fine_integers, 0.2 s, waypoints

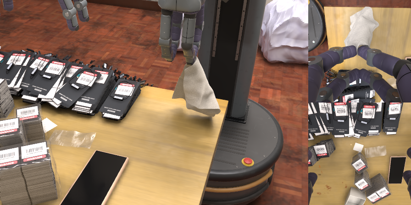R 694 -300 261, 0 0 -100, 0 100 0, 151, tips 22 -87 176, 22 87 176, -22 87 176, -22 -87 176. L 613 -24 173, 0 0 -100, 100 -1 0, 0, tips 22 5 176, 22 -13 175, -22 -6 176, -22 6 176. Camera 1292 136 547, -77 -25 -58, -31 95 0
69366,-29979,26050,1,-31414,9,15130,2211,-8740,17601,2211,8720,17607,-2211,8720,17607,-2211,-8719,17607,61304,-2438,17300,-22291,-22121,81,0,2214,524,17573,2211,-1289,17547,-2211,-551,17627,-2211,649,17632

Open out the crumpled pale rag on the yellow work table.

69351,-30004,26052,1,-31412,1,15130,2211,-8739,17601,2211,8718,17607,-2211,8718,17607,-2211,-8718,17607,64617,-3166,13678,-22323,-22164,35,0,2222,-2678,15518,2211,3300,14571,-2211,4082,14285,-2211,-3991,14274
